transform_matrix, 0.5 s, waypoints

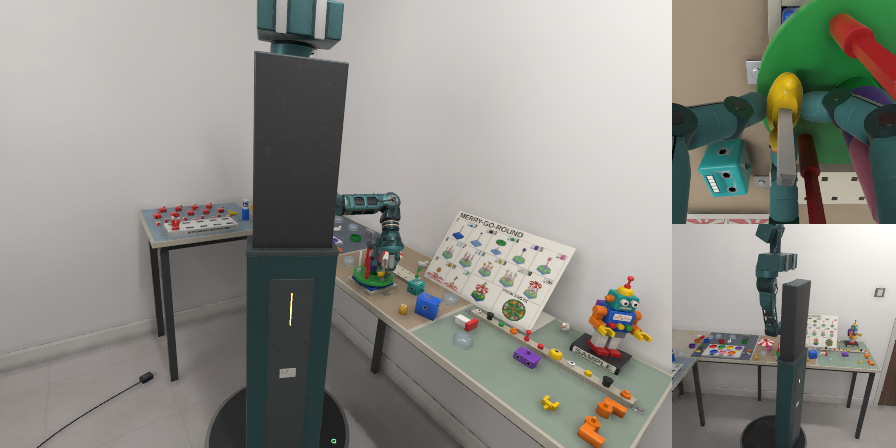R 46 -350 876, 2 -2 -100, 99 -10 3, 20, tips 0 -20 151, 17 10 152, -14 8 150. Base. Camera -943 82 1391, 92 -22 -32, -20 -98 9
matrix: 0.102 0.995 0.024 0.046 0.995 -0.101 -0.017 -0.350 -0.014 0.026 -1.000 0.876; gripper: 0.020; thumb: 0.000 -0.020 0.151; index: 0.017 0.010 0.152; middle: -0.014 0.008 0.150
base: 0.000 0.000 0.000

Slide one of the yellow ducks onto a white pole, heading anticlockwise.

matrix: 0.101 0.995 0.025 0.046 0.995 -0.101 -0.008 -0.350 -0.006 0.026 -1.000 0.876; gripper: 0.006; thumb: 0.001 -0.014 0.149; index: 0.012 0.004 0.149; middle: -0.013 0.005 0.150
